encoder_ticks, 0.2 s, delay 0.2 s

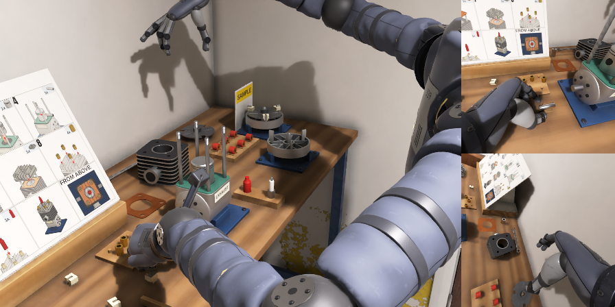R joints 98 50 -74 69 94 -76 -12, 653 -325 1093, 0 0 -100, 85 52 0, 80, tips 12 -4 123, 21 90 125, 3 90 125, -18 145 97, -38 122 87. L joints 64 56 -85 106 62 -28 62, 542 129 821, -8 -58 -81, -99 13 0, 12, tips 15 -28 124, 15 -66 126, 6 -43 74, -10 -40 66, -22 -39 60. Torso joints 626. Base. Camera 225 841 1380, 24 -88 -42, -97 -26 -1
3167,2617,1205,2831,3121,1178,1915,80,12,-4,123,21,90,125,3,90,125,-18,145,97,-38,122,87,2772,2690,1079,3251,2756,1724,2749,12,15,-28,124,15,-66,126,6,-43,74,-10,-40,66,-22,-39,60,626,0,0,2048

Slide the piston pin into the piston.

3167,2617,1205,2831,3121,1178,1915,80,12,-5,123,20,91,125,4,91,125,-18,145,97,-39,124,84,2772,2690,1079,3252,2755,1724,2749,2,15,-35,125,15,-58,126,6,-43,74,-10,-40,67,-21,-39,60,626,0,0,2048
